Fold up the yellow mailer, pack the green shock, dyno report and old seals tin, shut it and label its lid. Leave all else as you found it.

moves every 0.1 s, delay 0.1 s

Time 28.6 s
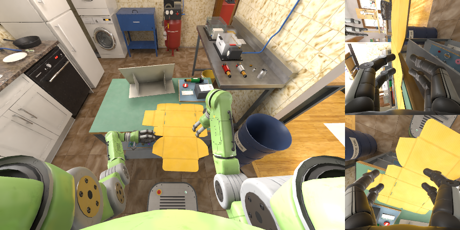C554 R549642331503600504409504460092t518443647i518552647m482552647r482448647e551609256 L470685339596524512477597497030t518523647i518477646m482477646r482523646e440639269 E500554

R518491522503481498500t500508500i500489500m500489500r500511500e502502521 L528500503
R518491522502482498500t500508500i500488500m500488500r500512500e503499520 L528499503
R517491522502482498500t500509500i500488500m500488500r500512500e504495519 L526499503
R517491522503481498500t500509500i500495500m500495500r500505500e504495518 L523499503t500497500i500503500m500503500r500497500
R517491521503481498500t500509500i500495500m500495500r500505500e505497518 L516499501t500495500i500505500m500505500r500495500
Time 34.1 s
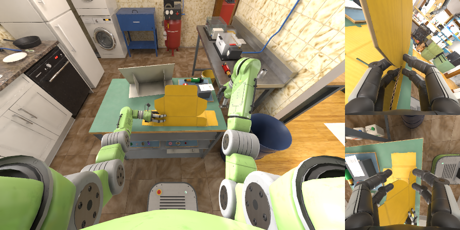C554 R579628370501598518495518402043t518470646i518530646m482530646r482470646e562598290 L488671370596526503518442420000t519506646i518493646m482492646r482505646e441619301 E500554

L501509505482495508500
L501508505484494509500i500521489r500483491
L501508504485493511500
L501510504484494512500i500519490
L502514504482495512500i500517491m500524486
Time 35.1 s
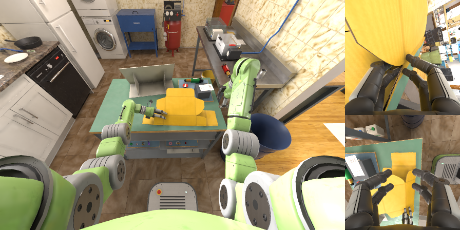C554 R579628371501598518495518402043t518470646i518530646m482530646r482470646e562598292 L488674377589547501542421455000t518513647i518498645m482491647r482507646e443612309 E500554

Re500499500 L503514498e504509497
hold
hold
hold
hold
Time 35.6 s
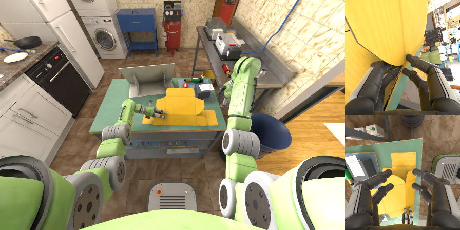C554 R579627371501598518495518402043t518470646i518530646m482530646r482470646e562597292 L488674377589546502542421455000t518513647i518498645m482491647r482507646e443613308 E500554

hold
R500503504
R500503505
R500503505
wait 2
R490487503501500500500 L503511497503502501500
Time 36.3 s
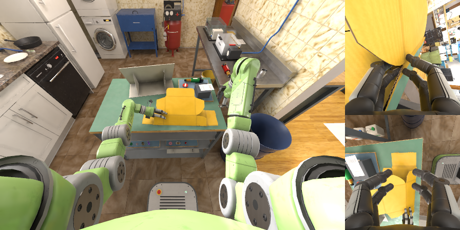C554 R579628371501598518495518402043t518470646i518530646m482530646r482470646e562597292 L488674377589546502542421455000t518513647i518498645m482491647r482507646e443613308 E500554

R480472504502500500500 L503508495509503498500
R476465504503500500500 L502505493511504495500
R475466503503500500500 L501503492511506494500
R474467501502500500500 L501501490513507493500
R471470500502500500500 L501499489514507494500
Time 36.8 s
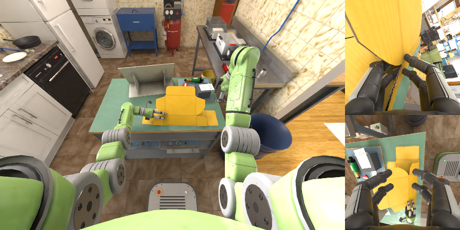C554 R570615371501598522495522403043t518470646i518530646m482530646r482470646e559591291 L488673375593538504533426441000t519509646i518495646m482492647r482506646e442616303 E500554

R466478500 L501497488515506495500t499484492i500522487
R461486501 L500495488516505495500
R459490502 L500495488517505496500
R458493502 L500496489518506496500
R458496502 L500496489518506496500
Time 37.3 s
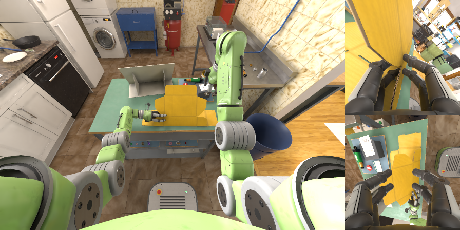C554 R551604373501597524495524403043t518470646i518530646m482530646r482470646e551584292 L488670370596527504519443420000t519507646i518493646m482493646r482506646e441619300 E500554

R457499501 L499497489517506497500i500521488r500479488
R458500500 L499497489517506497500
R458499500 L499498488518506497500m500521489r500479489
R457500500e481495504 L500498488518506498500
R460500501e482492503 L499499489516506498500i500522488
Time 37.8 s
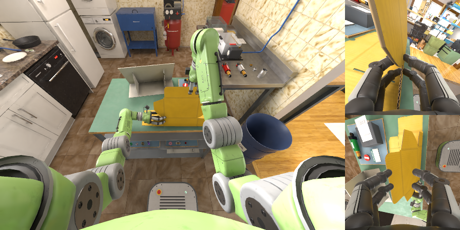C554 R528603374501597523495523403043t518470646i518530646m482530646r482470646e541583295 L488668365598520501507469405000t519507646i518494646m482493646r482506646e441622296 E500554

R475500500e489495502 L499500492511504498500
Re496500501
hold
hold
R501499499 Li500522487m500520489r500479488
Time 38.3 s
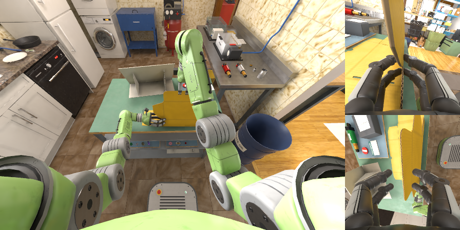C554 R517604374501597523495524403043t518470646i518530646m482530646r482470646e536582295 L488668363598517499502483401000t519507646i518494646m482493646r482507646e441624295 E500554

R500499498 L500501497502501500500t500482490i500527483m500524486r500474484
R500501491 L500500495506501500500t500475485i500535475m500533479r500465476
R499503483500499500500 L500500492510501500500t500474484i500536473m500534477r500464474
R499503479 L500500490512502500500
R499503478500499500500e501509487 L500500490513504499500e500502497
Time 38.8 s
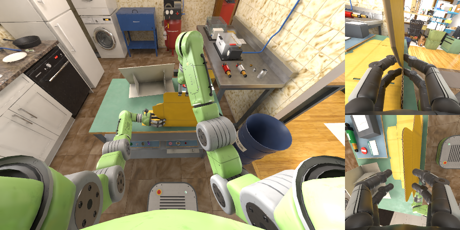C554 R517605371501597524496524403043t518470646i518530646m482530646r482470646e537583292 L488668361598518499501490401000t519507646i518494645m482494646r482506646e442625293 E500554

R500504479499499500500e501510488 L500501491513504499500
R499506481499499500500t500502500i500498500m500498500r500502500e502509488 L500501493512504500500e500502498
R500512487498499500500t500504500i500496500m500496500r500504500e501503494 L500500495e500504498
R500520493496499500500t500504500i500499500m500501500r500504500e501510499 L500500497503501500500e500502500
R501524497495500500500t500504500i500502500m500502500r500504500e500507503 Le500501501
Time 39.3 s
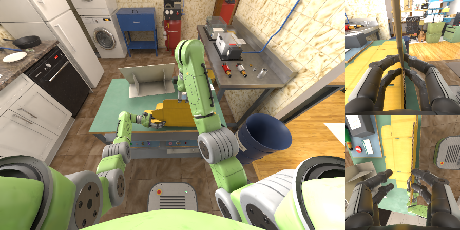C554 R516606362500597524497524403041t518471646i518529646m482529646r482471646e538587285 L488667358598518497496508400000t519507646i518494645m482494645r482506645e442626291 E500554

R501524497495500500500t500504500i500502500r500504500
R501523497495500500500t500504500r500504500
R500524497495500500500t500504500r500504500 Lt499474484m500533478
R500523497495500500500t500504500r500504500e499514506 Le500498502
R501521497495500500500t500504500r500504500
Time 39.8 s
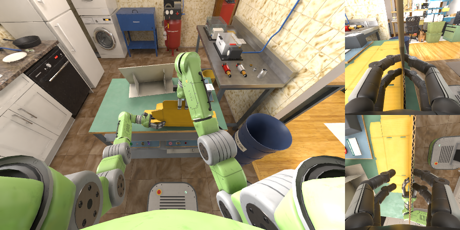C554 R516620360500599514498514401035t518479646i518529646m482530646r482478646e538592285 L488668358598518497495509401000t519507646i518494645m482494645r482506645e442627290 E500554

R501513498497500500500t500504500r500504500
Rt500504500r500504500
Rt500504500r500504500
Rt500504500r500504500
Rt500504500r500504500
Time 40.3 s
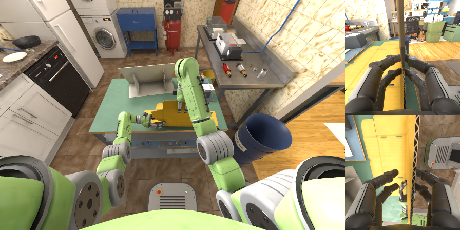C554 R516626359500600509498509400028t518485646i518529646m482530646r482484646e538595286 L488667358598517497495509401000t519507646i518494645m482494646r482506645e442626290 E500554

R501500499t500504500r500504500 Lt500480489i500529482m500526486r500471482
Rt500504500r500504500 Lt500493497i500511495m500509496r500489495
Rt500504500r500504500 Lt500501500i500499500m500499500r500501500
Rt500504500r500504500 Lt500501500
Rt500504500r500504500 Lt500501500i500499500m500499500r500501500
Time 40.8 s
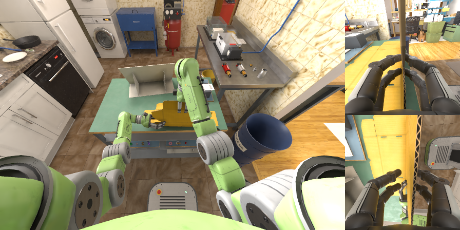C554 R517626359500600509498509400022t518492646i518529646m482530646r482490646e538595286 L487667358598517497495509401000t519508647i518493645m482493646r482507646e442626290 E500554

Rr500504500 Lt500501500i500498500m500498500r500501500
Rt500500499i500499500m500499500r500501500 Lt500505499i500494500m500495500r500505500
Rt500506497i500488498m500488498r500510496 Lt499512499i500487501m500488500r500513500
Rt500501500i500498500m500498500r500502500 Lt499512499i500487501m500487500r500513500
Rt500500502i500496501m500496501 Lt500508500
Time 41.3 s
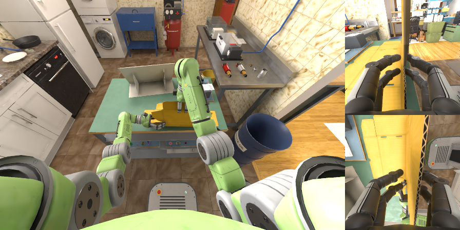C554 R517626359500600509498509400015t518496645i518527646m482527646r482495646e538595286 L488668358598517497495509401013t519515646i518487646m482486646r482514646e442626290 E500554

Rt500498502i500497501m500497501
Rr500499501
Ri500495500m500495500 Li500499500
Ri500495500m500495500
Ri500495500m500495500
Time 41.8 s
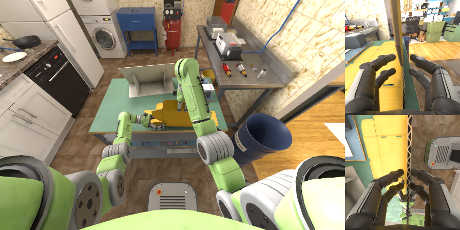C554 R517626359500600509498509400009t518496647i518521647m482521647r482496647e538595286 L488668358598517497495509401030t519523646i518477646m482477646r482523646e442626290 E500554

Ri500494500m500495500
Ri500494500m500495500
Ri500494500m500495500 L501499498
Ri500494500m500495500
Ri500499499m500494500
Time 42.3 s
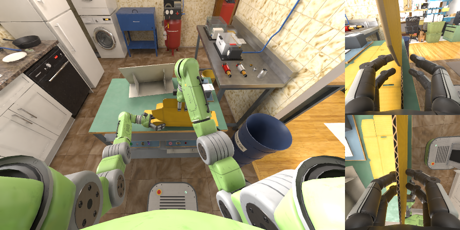C554 R517626359500600509498509400002t518496647i518514647m482514647r482496647e538595286 L488668358598517497495509401030t519523646i518477646m482477646r482523646e442626290 E500554

Rt500505498i500492497m500493498r500507497
Rt500515492i500478489m500480490r500522488
Rt500524484i500466479m500468479r500534476
Rt500526482i500463475m500464475r500537472
Rt500525483i500464476m500465476r500536473
R500498498m500465477
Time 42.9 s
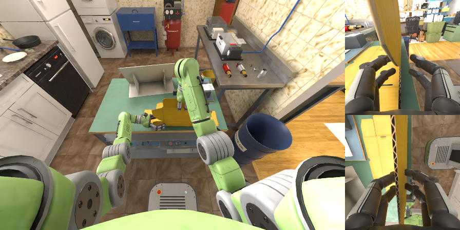C554 R517626359500600509498509400000t518498645i518510646m482510646r482498646e538595286 L488668358598517497495509401030t519523646i518477646m482477646r482523646e442626290 E500554

R501497496t500524484i500464477
R501497496
R501498497
hold
hold
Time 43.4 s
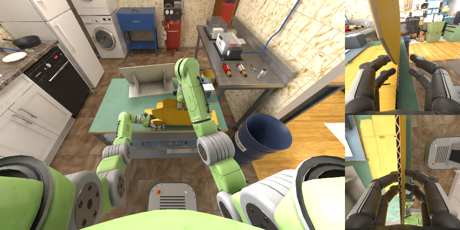C554 R517626358500600509498509400000t518498645i518510646m482510646r482498646e538595285 L488668358598517497495509401030t519523646i518477646m482477646r482523646e442626290 E500554

hold
L478493500
L456486500
L446483500
L448485500500501501500
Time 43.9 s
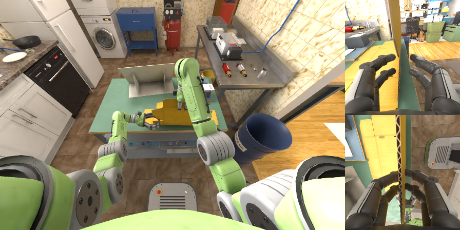C554 R516626358500600509498509400000t518498645i518510646m482510646r482498646e538595285 L476664358598517497496509401030t519523646i518477646m482477646r482523646e438624291 E500554

L455486500502502507500
L462487500503502513500
L467488499504502518500
R501499498 L470489499504503519500
R497499496500501500500 L471489499504502520500
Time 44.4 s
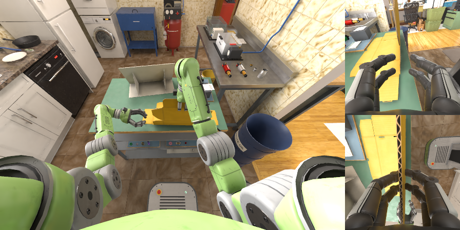C554 R517626358500600509498509400000t518498645i518510646m482510646r482498646e538595285 L454658359593536497491513401030t519523646i518477646m482477646r482523646e429617294 E500554

R490499495500502500500 L472490499504501520500
R476498490500507500500 L472490499504499519500
R462498485500513500500 L472490499504498519500
R455498482500516500500 L473490499504498519500e501492494
R456497481500517501500e481494497 L473490499504498519500e502490494
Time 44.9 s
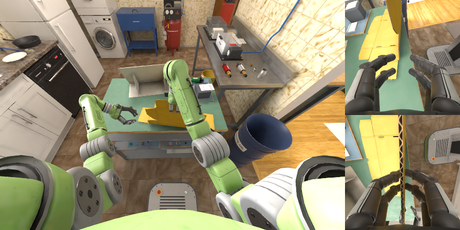C554 R504625354502600509484509402000t518498645i518510646m482510646r482498646e534595285 L438655359575566501487517402030t519523646i518477646m482477646r482523646e428613291 E500554

R465498483500518501500e484493497 L474491500505497519500e503496494
R474499486500518501500e488495499 L475493501505495519500
R481500487500519501500e490495498 L475494503505494519500
R483498487500519501500e491494498 L475494506505493518500e501505499
R481498486500519500500 L475495507505493517500
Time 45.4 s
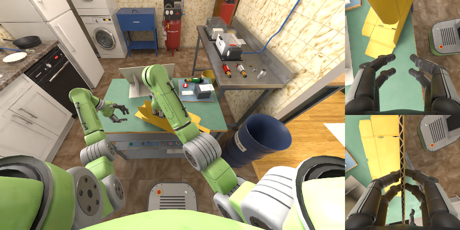C554 R488626347504600508453509412000t518498645i518510646m482510646r482498646e526593283 L423652361548587513489521403030t519523646i518477646m482477646r482523646e430614287 E500554

R479499484500519500500 L475495507505492517500
R480500483500519501500e490494496 L476496506506491517500
R482498485500519501500e492491497 L476496506506490517500e503508497
R487499487499519501500 L477497506506490517500
R491499491500519501500 L479497506506490516500
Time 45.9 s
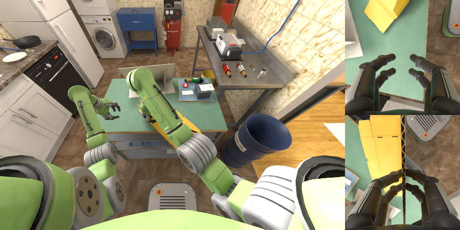C554 R478626339507600506425509434000t518498645i518510646m482510646r482498646e522590281 L408651366517595527497528404030t519523646i518477646m482477646r482523646e432618285 E500554

R496500495500519500500e496495501 L484498504505492512500
R500499499500519500500 L490498502503496507500
R505499502500519500500 L496499501502498503500
R509500505500518500500
R507498504500512501500
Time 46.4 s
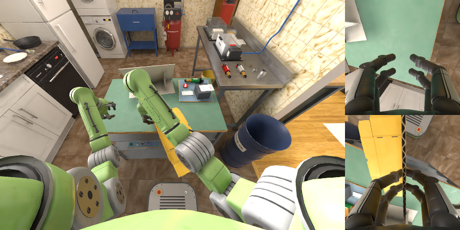C554 R477627339509600503407509464000t518498645i518510646m482510646r482498646e520589281 L401651368500594534501534406030t519523646i518477646m482477646r482523646e434621283 E500554

Re500499503 Le499507503
R502499498500500500500
hold
hold
hold
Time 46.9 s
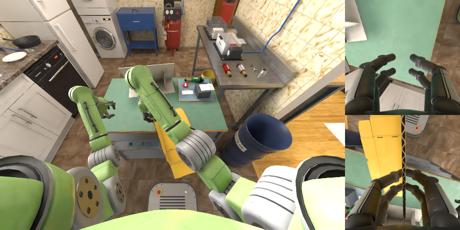C554 R478625339508600503405509470000t518498645i518510646m482510646r482498646e520587282 L401649368500594534501534406030t519523646i518477646m482477646r482523646e434622283 E500554

R509499505500508500500
R518499512500516500500
R525499517500519500500e509495509
R527500517500519500500e510495509 L502499499
R525499515500519500500 L506500496
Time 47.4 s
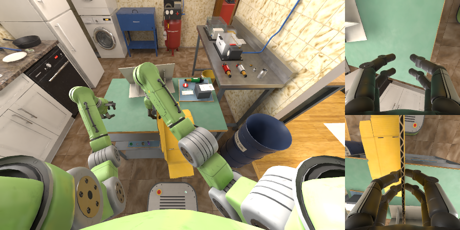C554 R485626345509600501401509491000t518498645i518510646m482510646r482498646e523588284 L401650368500594534501534406030t519523646i518477646m482477646r482523646e434622283 E500554

R523500512500519500500 L513502491
R521498511501519500500e507497508 L526504484e514512484
R520499511501519500500i500465478m500465476r500536472 L539508477e521516475
R522499513500519500500 L547509473e524516469
R526499517500519500500e508496513 L549510472e524514468
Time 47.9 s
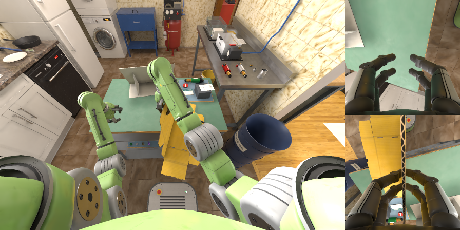C554 R495626351509600498403509522000t518498645i518510646m482510646r482498646e527586288 L411653362500594535501535406030t519523646i518477646m482477646r482523646e440626276 E500554

R525498520500519500500e508495516 L549511472
R521499521500519500500e505497517 L549511472
R512499522500519500500 L549511471502500500500
R503499522501519500500 L547512468505500500500
R498499520501519500500 L546514466510501499500
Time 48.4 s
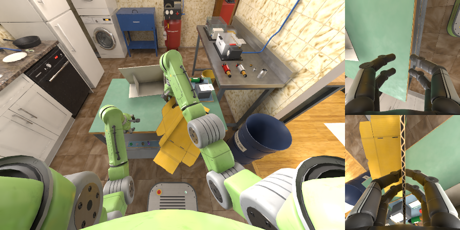C554 R506625363507600494419509557000t518498645i518510646m482510646r482498645e530584297 L438659346499593537501537407030t519523646i518477646m482477646r482523646e450633256 E500554

R497499517501519500500 L544514465513501499500
R497498515501519500500 L544514463515500500500
R497498512501519500500 L544513463515500500500
R497499510501519501500e499489509 L544514464515500500500
R497500510501519501500 L543514465515500500500
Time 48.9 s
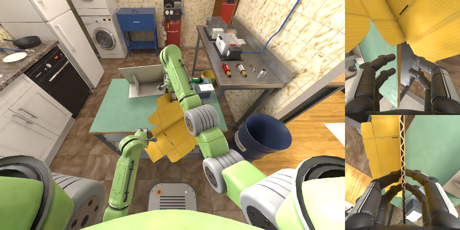C554 R504625372506600492444510582000t518498645i518510646m482510646r482498645e527584307 L461665328498581558501558419030t519523646i518477646m482477646r482523646e448634221 E500554

R496500510501518501500 L540513467514501500500
R496500509501517500500e498497510 L538513469513501499500e462493503
R497500509501517500500e499496509 L528509478510501499500e456496527
R497500509500518501500 L515504488e478498519
R497499509500519501500 L505500496e495499506
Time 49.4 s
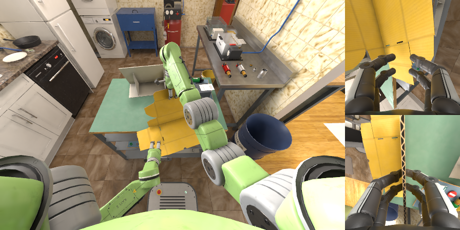C554 R503626377504600492470509595000t518498645i518510646m482511646r482498645e527580312 L478671315499568573501573432030t519523646i518477646m482477646r482523646e420629220 E500554

R497500509501519501500e499497509 Le500500499
R498500506501514501500
hold
hold
R501499499501500500500
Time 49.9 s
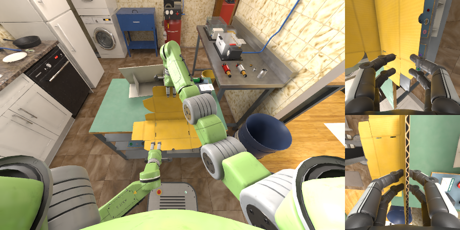C554 R501626381500600491496509599000t518498645i518510646m482511646r482498645e526579316 L479671314499567574501574433030t519523646i518477646m482477646r482523646e418629221 E500554

hold
R501499501
R501500505500501500500
R502500508500502500500
R502501509m500464475r500535473
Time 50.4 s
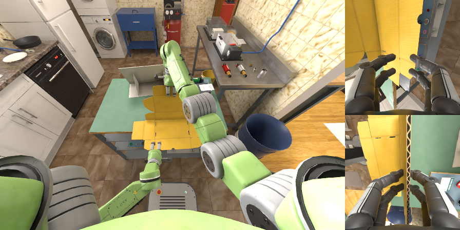C554 R501626383500600491497509600000t518498645i518510646m482511646r482498645e526578317 L479671314499567574501574433030t519523646i518477646m482477646r482523646e418629221 E500554

R501501507501501500500
R501503505
hold
hold
hold
